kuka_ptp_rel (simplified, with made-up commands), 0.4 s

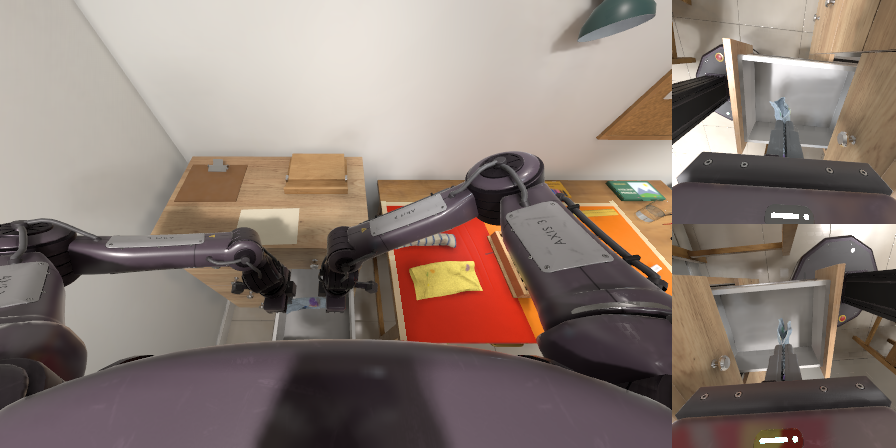R joints 80 10 -122 104 -53 -17 90, 312 12 863, -1 10 -99, -100 0 1, 2. L joints 65 49 -106 116 -58 -27 60, 312 144 863, 0 -11 -99, 100 1 0, 2. Torso joints 847. Base. Head 0 56. Camera 127 1 1546, 56 0 -83, 0 -100 0

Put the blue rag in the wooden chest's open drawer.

R: PTP_REL {A1 -0.26, A2 -0.04, A3 -0.22, A4 -0.35, A5 0.30, A6 -0.11, A7 -0.31}
R: GRIP(1.7)
L: PTP_REL {A1 -0.50, A2 -0.17, A3 0.27, A4 -0.41, A5 0.12, A6 -0.16, A7 -0.32}
L: GRIP(0.0)
SET_torso({t1 -33.4})
